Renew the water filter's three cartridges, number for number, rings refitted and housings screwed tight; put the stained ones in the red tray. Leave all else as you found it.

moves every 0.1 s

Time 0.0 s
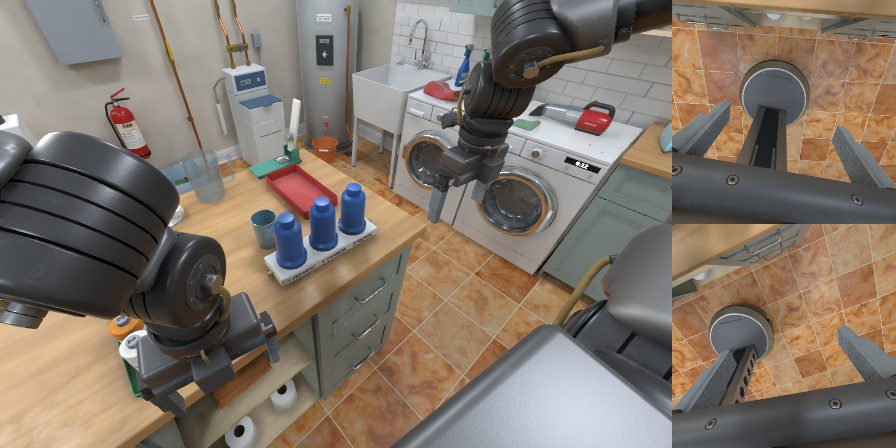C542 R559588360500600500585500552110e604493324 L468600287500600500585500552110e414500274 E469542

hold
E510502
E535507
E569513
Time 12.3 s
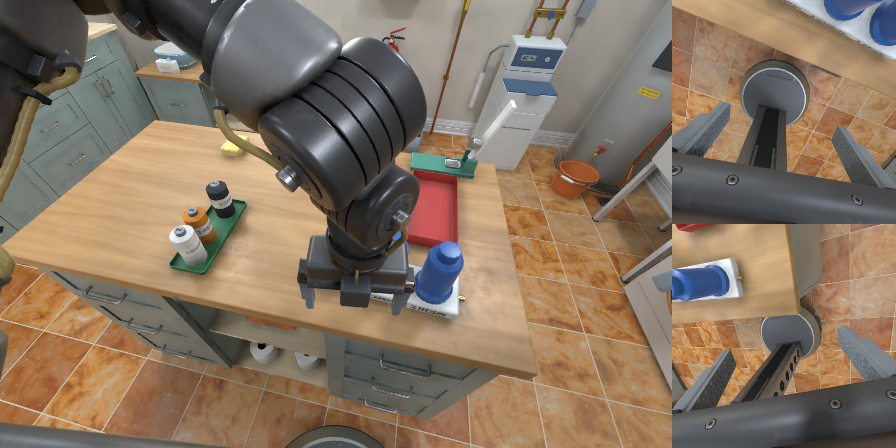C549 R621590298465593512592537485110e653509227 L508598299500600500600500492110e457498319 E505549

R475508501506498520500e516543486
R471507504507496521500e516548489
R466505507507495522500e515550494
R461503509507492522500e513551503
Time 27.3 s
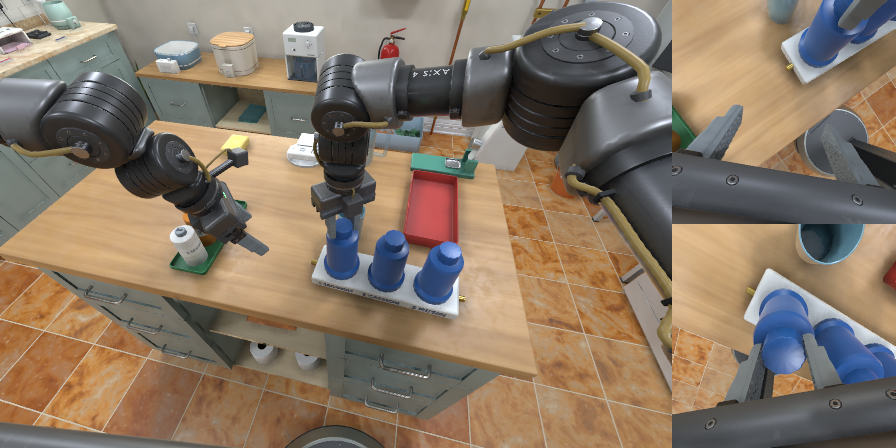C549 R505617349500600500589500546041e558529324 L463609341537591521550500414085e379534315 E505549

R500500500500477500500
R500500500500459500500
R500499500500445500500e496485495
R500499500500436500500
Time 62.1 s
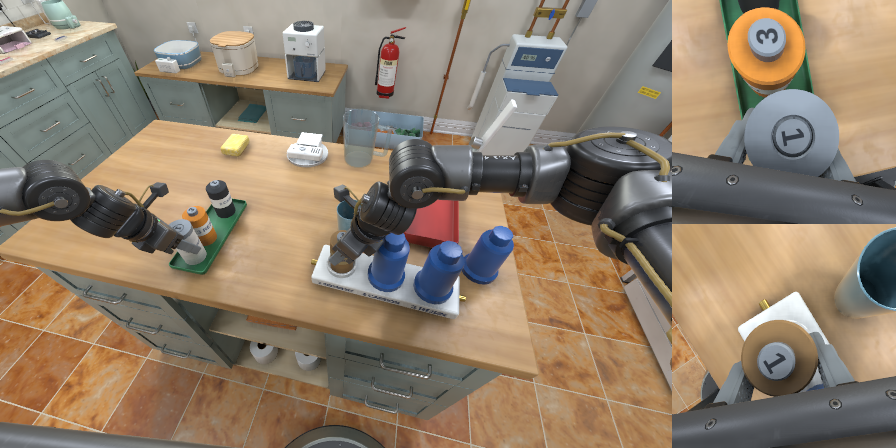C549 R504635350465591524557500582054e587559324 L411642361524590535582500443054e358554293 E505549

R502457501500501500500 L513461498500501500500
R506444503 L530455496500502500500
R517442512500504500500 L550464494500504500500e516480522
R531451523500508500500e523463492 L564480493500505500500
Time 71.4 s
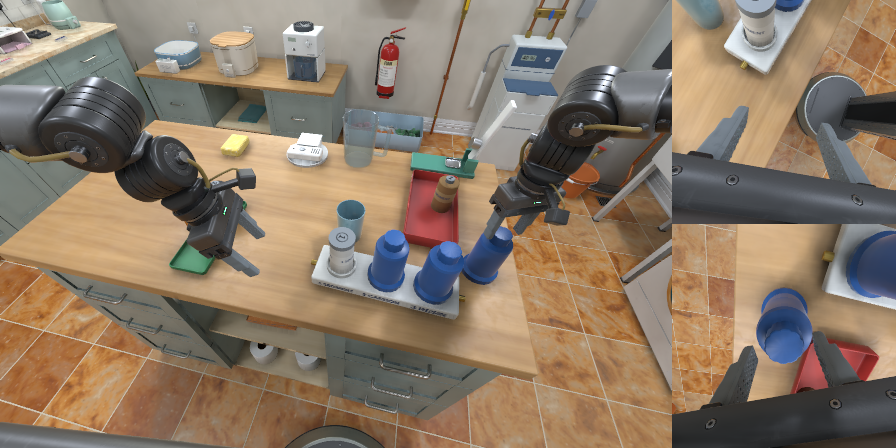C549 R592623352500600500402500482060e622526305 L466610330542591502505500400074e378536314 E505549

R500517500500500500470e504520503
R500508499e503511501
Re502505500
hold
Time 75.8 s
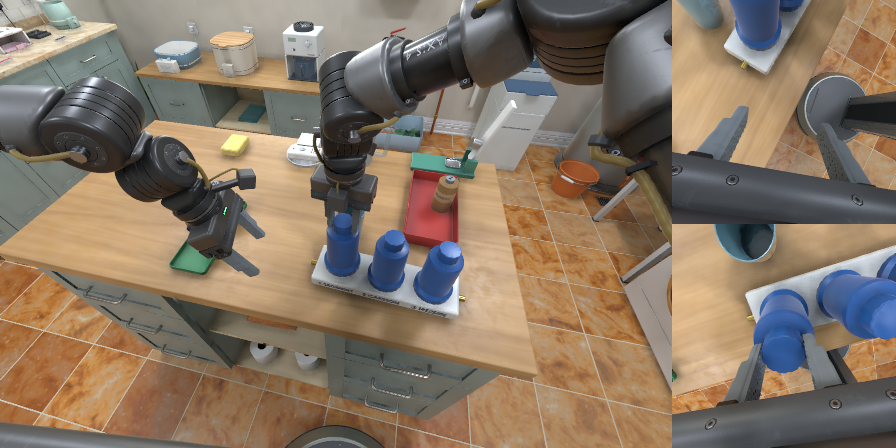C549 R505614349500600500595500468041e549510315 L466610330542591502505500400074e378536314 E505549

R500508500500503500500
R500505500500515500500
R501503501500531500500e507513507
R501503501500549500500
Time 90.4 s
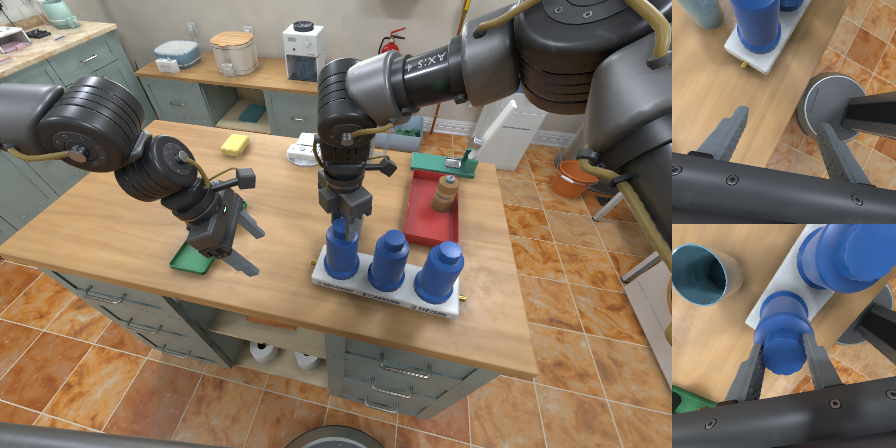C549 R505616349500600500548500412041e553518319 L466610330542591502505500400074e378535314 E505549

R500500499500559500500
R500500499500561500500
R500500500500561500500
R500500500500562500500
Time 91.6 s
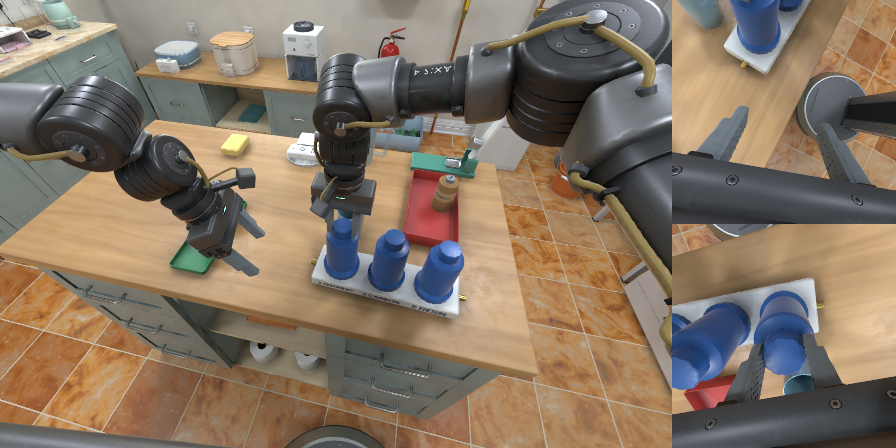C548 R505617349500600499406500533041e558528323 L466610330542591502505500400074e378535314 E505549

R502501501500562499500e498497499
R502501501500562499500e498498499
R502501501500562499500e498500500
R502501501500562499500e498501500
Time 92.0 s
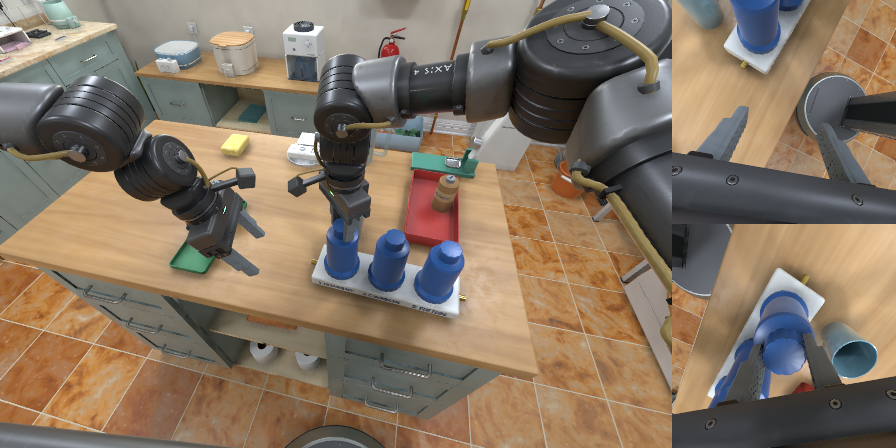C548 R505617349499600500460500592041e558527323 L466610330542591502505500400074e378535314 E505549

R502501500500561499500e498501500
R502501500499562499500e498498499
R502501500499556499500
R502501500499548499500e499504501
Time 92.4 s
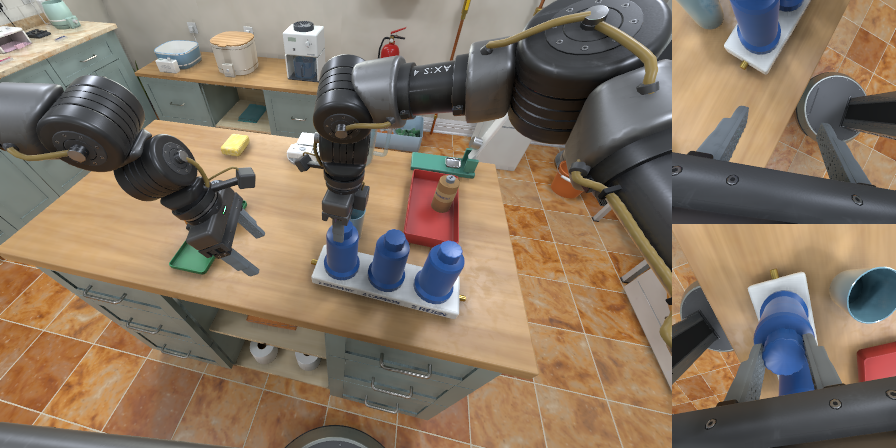C548 R505617349499600500537500593041e558527323 L466610330542591502505500400074e378535314 E505549

R502501499499537499500e498500500
R502501499499526499500
R502500499499522499500
R502500499499524499500e500502500
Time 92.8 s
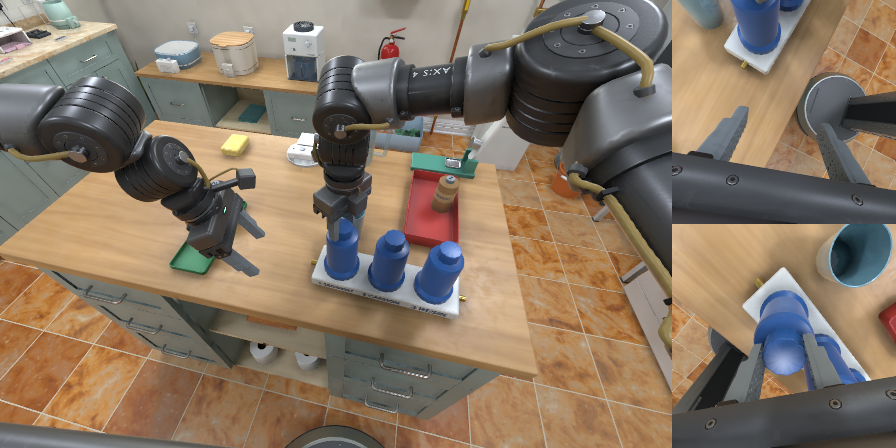C549 R505617349500600500571500571041e558528323 L466610330542591502505500400074e378535314 E505549

R502500499499525499500
R502500499499523499500
R502500499499516500500
hold
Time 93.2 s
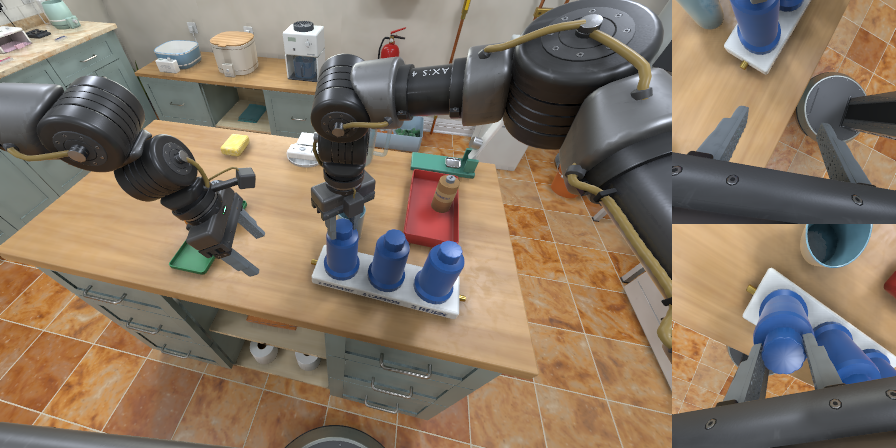C549 R505617349500600500587500550041e557529323 L466610330542591502505500400074e378535314 E505549

hold
hold
R501500500500503500517
hold
hold
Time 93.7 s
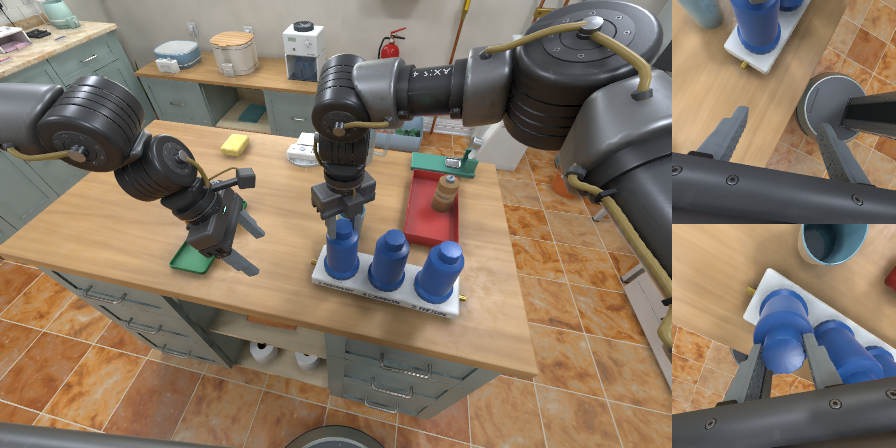C549 R505617349500600500588500547049e558529323 L466610330542591502505500400074e378535314 E505549

hold
R500500500500501500500
hold
R500497499500500500506
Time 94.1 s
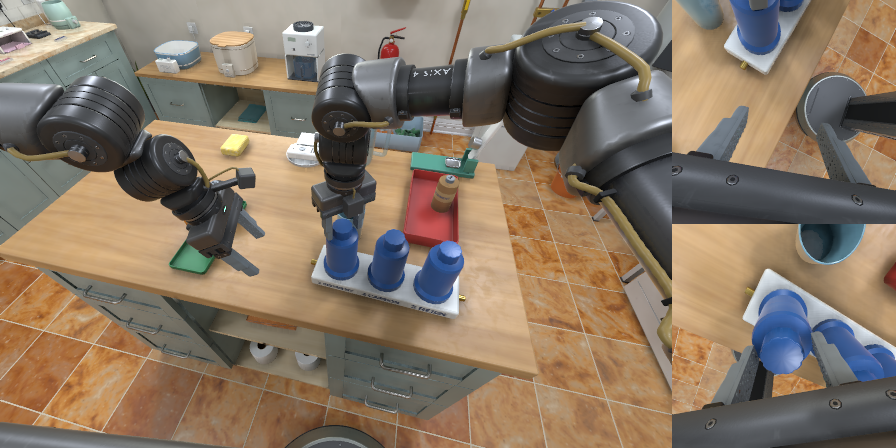C549 R505617349500600500589500546063e558529323 L466610330542591502505500400074e378535314 E505549

R500486499e498482495
R505474498500501500500e503472493
R522472493500503500500e523473494
R542478487500507500500e547482496
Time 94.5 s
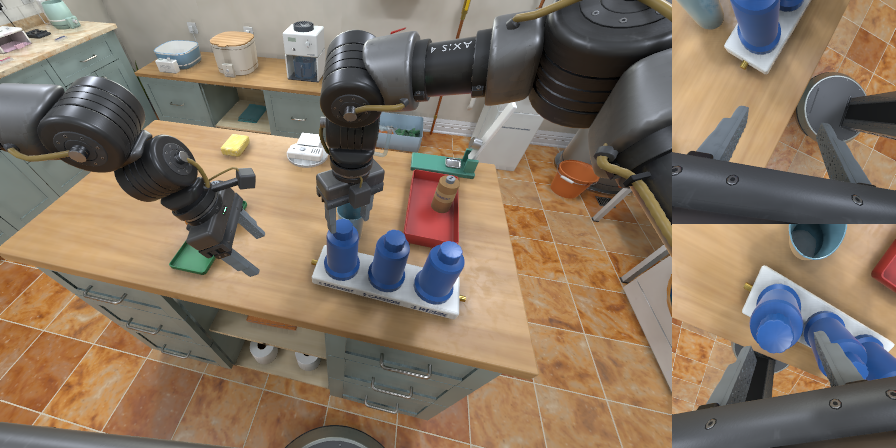C548 R511609348500600500590500544064e561522322 L466610330543590502505500400074e378535314 E505549

R560489483501509500500e563489495
R562499483500509500496
R548516486500507500500
R525527492
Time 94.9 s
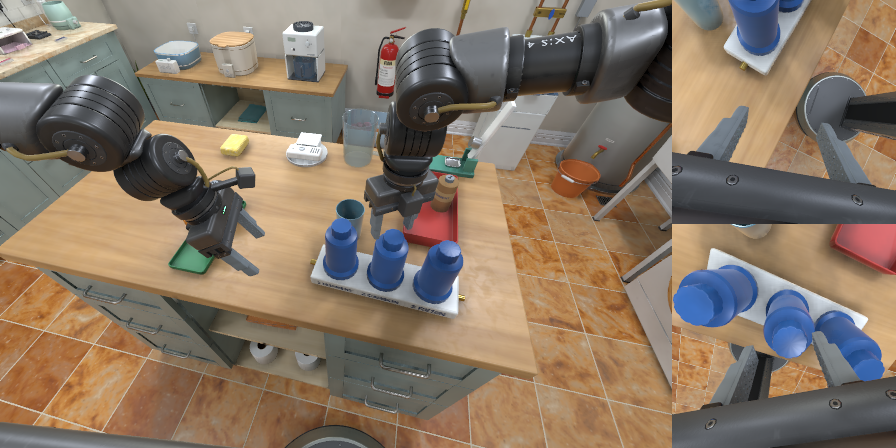C548 R529610342500600501594500534060e581520320 L465609330542591502505500400074e377535314 E505549

R508529496
R501521500500501499471
hold
R501503500500500500500
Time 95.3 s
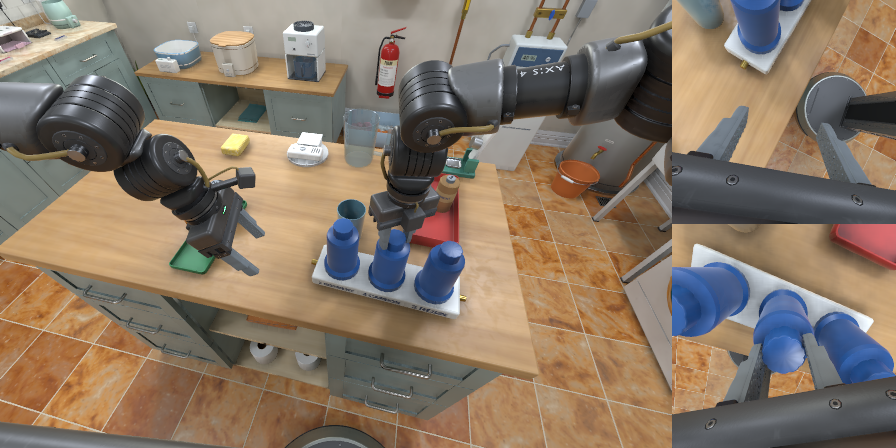C549 R532617342501600501594499533041e585526321 L466610330542591502505500400074e378535314 E505549

hold
R501502499500496500500
R501501500500483500500
R501501500500467500500e499492498
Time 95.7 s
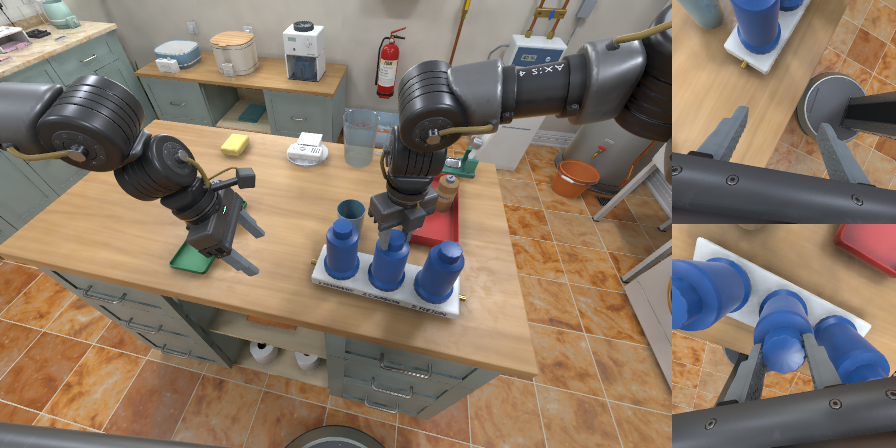C549 R531617342501600501590499544041e584525322 L466610330542591502505500400074e378535314 E505549

R501501500499449500500
R501501499499438500500
R501501499499433500500e496488497
R501501499499432499500
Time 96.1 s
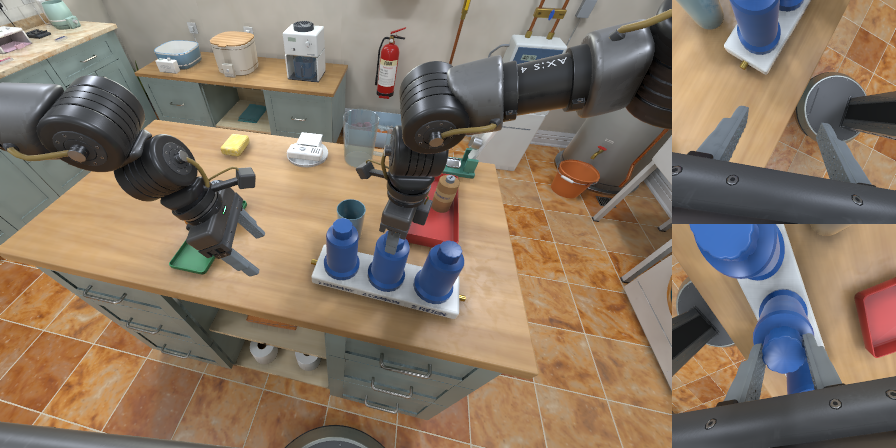C549 R531617342500600501531499595041e583522321 L466610330542591502505500400074e378535314 E505549

R501501499499432499500
R501501499499432499500e492488497
R501501499499433499500
R501501499500432499500
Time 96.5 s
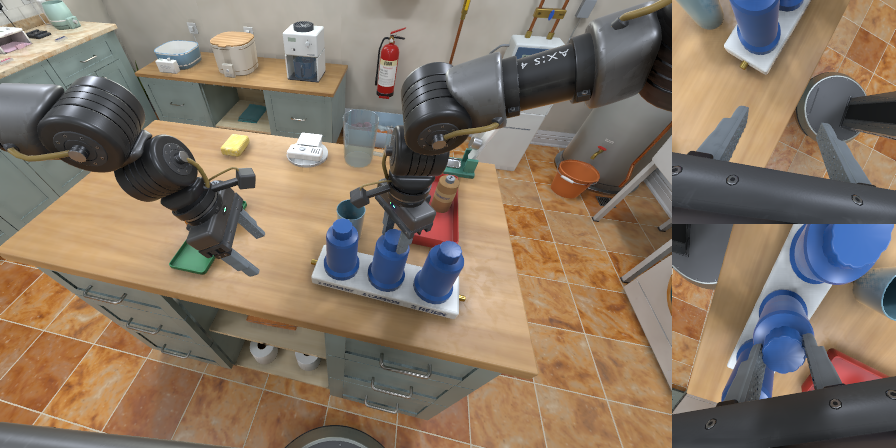C548 R531617342499600501446499584041e581517319 L466610330542591502505500400074e378535314 E505549

R501501499500432498500e489487496
R501501499500433498500
R501501499500432498500
R501501499500432498500
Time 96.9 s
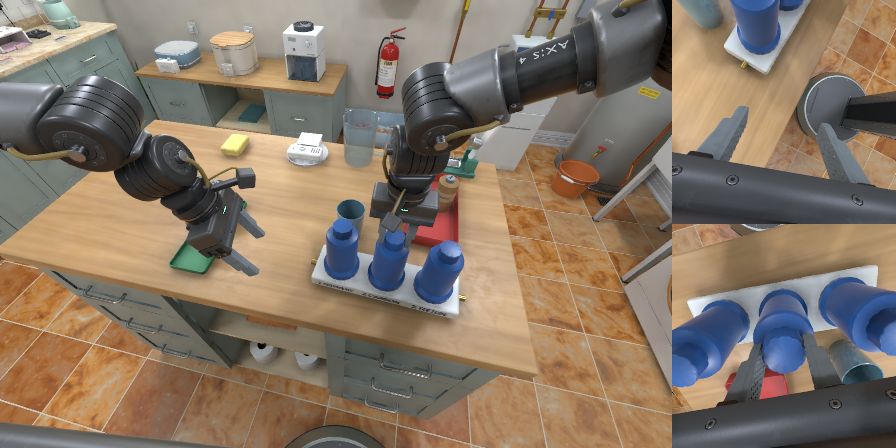C549 R531616342499600500401499511041e579512318 L466610330542591502505500400074e378535314 E505549

R501501499500432498500e493495499
R501501499500433498500
R501501499501432498500e497499500
R501501499501432498500
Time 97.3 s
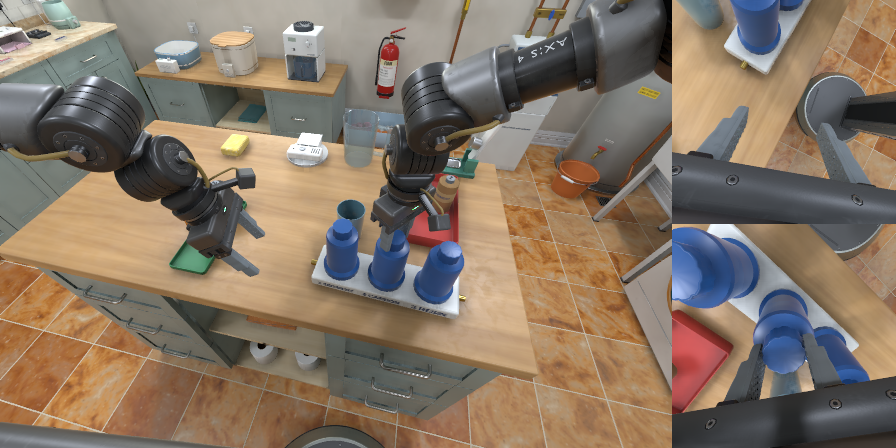C549 R531616342499600500429499429041e577511317 L466610330542591502505500400074e378535314 E505549

R501501499501432498500e498501501
R501501499501433499500
R501501499501433499500e500502501
R501501499501432499500
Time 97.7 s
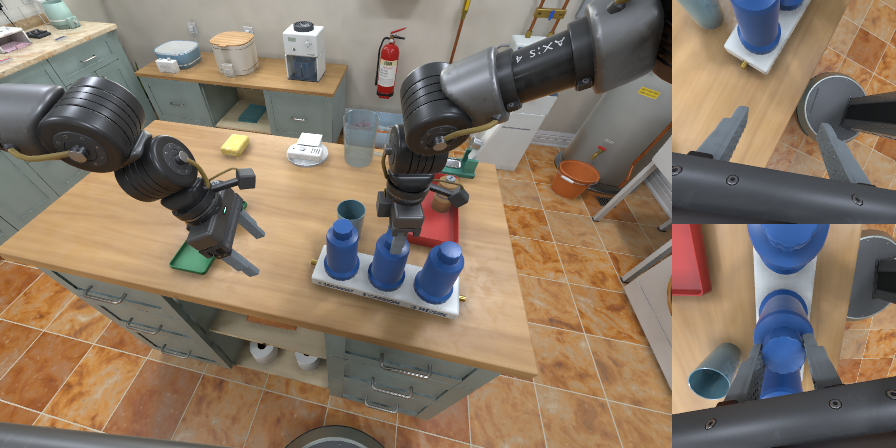C549 R531616342500600499510499401041e577511317 L466610330542591502505500400074e378535314 E505549

R501501499501433499500e500501500
R501501499501435500500e500501500
R501501499501443500500
R501501499501454500500
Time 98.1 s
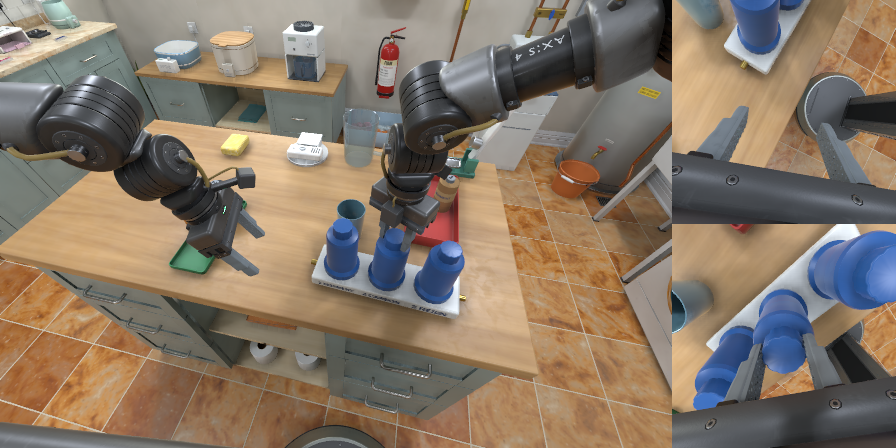C549 R531616342500600499579499438041e576510317 L466610330542591502505500400074e378535314 E505549

R501501499501473500500
hold
hold
R501500500500500500500
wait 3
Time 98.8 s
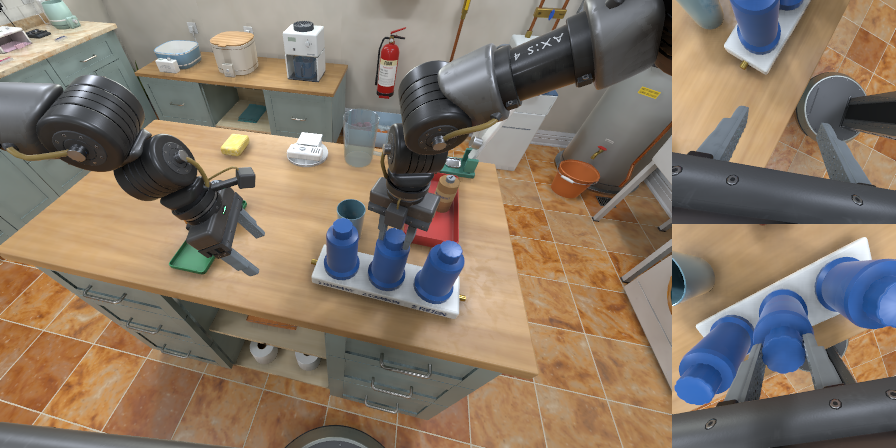C549 R531616342501600500588499452041e575509317 L466610330542591502505500400074e378535314 E505549

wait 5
R501500500500500500511
hold
hold
hold
hold
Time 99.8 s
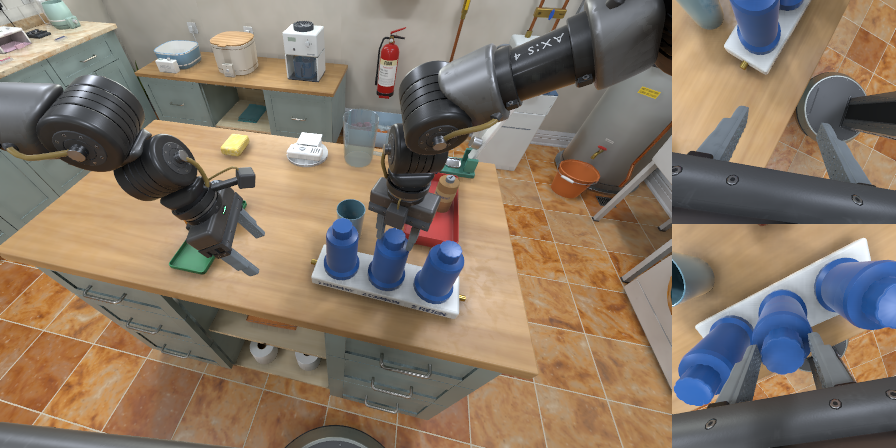C549 R531616342501600500588499452052e575509316 L466610330542591502505500400074e378535314 E505549

hold
R499500500501504500500
R500500500501518500500
R500501499501534500500
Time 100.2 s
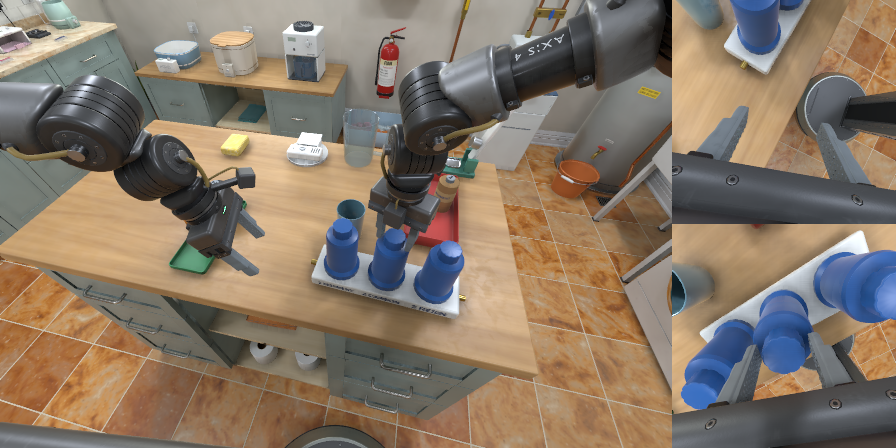C549 R531616342501600500580500440052e576510317 L466610330542591502505500400074e378535314 E505549

R501501499500550501500
R500501499500560501500
R501500500500565500500
R500500500500566500500e506510503
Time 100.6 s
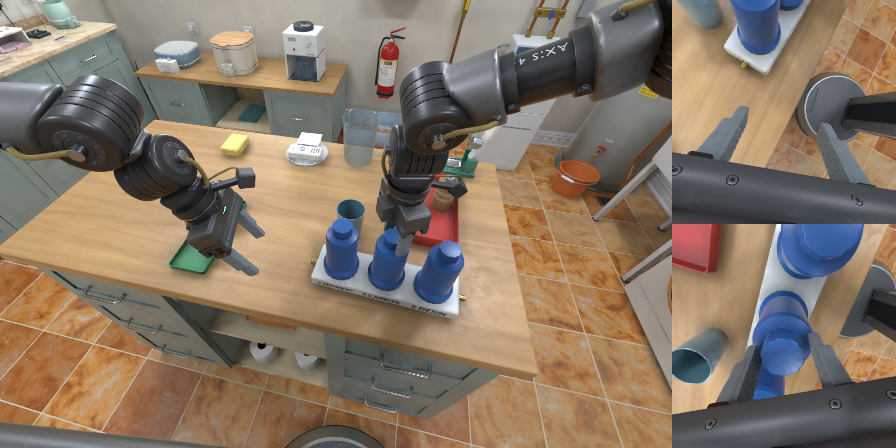C549 R531616342500600500515500401052e579514318 L466610330542591502505500400074e378535314 E505549

R500500500501566500500
R500500500501566500500
R500500500500567500500
R500500500500566500500
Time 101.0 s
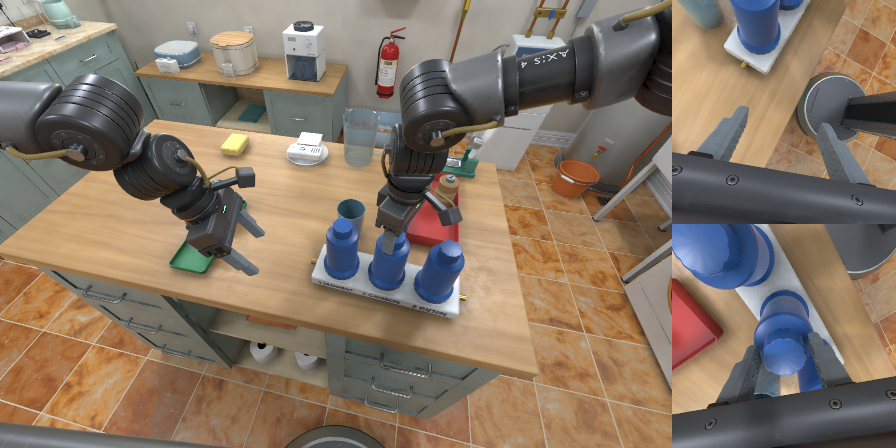C548 R531616342500600500434500425052e582518320 L466609330542591502505500400074e378534314 E505549

R500500500500565500500e505510503
R500500499501566500500
R500500500501566500500
R500500499500566500500
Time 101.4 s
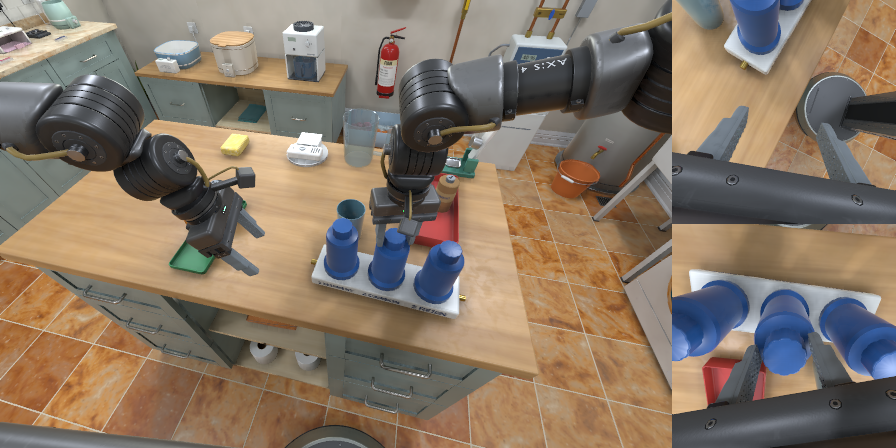C549 R531616342501600501400501502052e584523321 L466609330542591502505500400074e378535314 E505549

R500500500500565501500e503505501
R500500500500566501500e499499500
R500500500501566500500
R500500499500566500500e499500500
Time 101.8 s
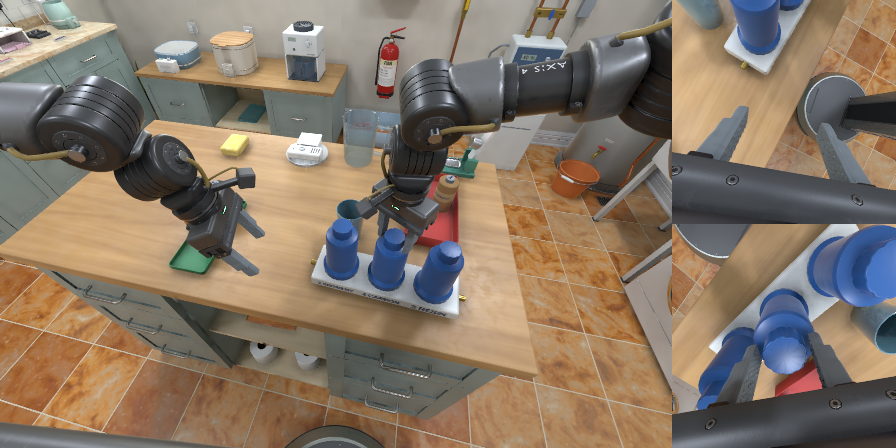C549 R531616342500600501437500578052e584524321 L466610330542591502505500400074e378535314 E505549

R500500499500566500500e499499500
R500499500500565500500
R500500500500566500500e499499500
R501501500500566501500e500498499
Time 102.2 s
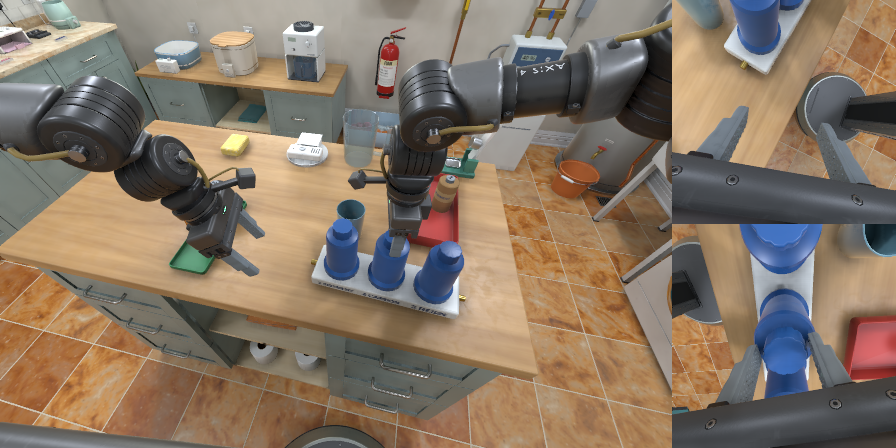C549 R531616342501600500519500598052e584525321 L466610330542591502505500400074e378535314 E505549

R501500500501566500500
R500499500500563500500e499499500
R500500500500555500500
R500499500500542501478e499500500
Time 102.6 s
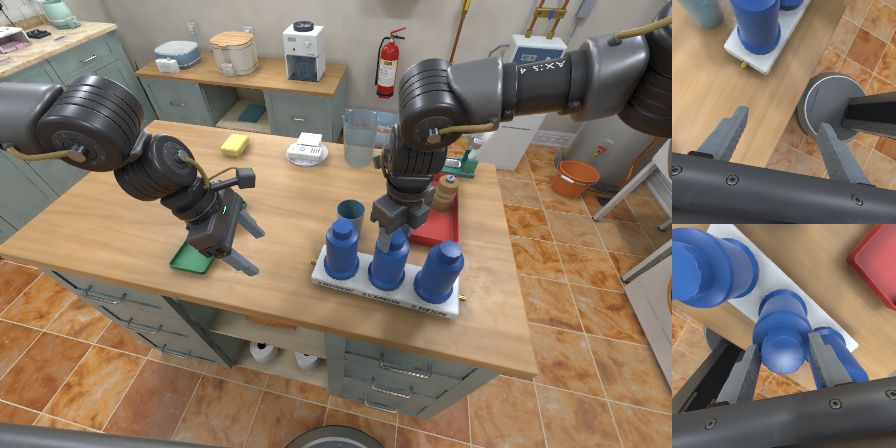C548 R531616342501600500583499556052e584524321 L466610330542591502505500400074e378535314 E505549

R500500499500524501500
R500500500500509500500
hold
R500500500500495500500
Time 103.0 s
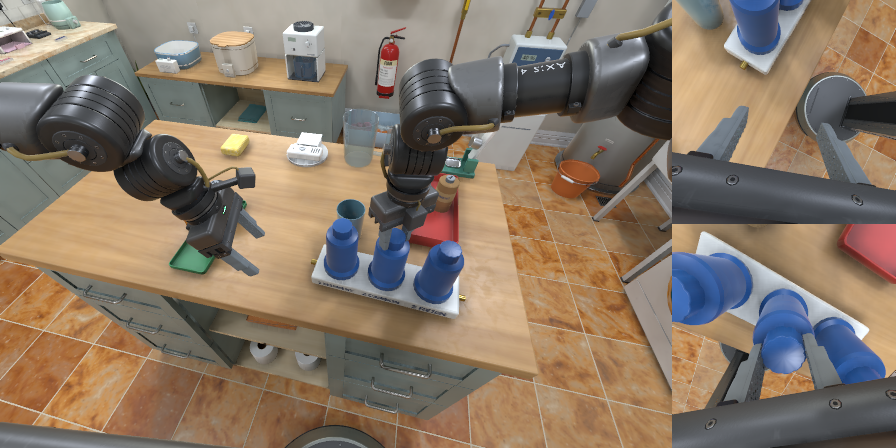C548 R531616342500600500590500544041e584525321 L466610330542591502505500400074e378535314 E505549

R500500500500482500500
R500500500500465500500
R500499500500449500500e496489497
R500499500500439500500
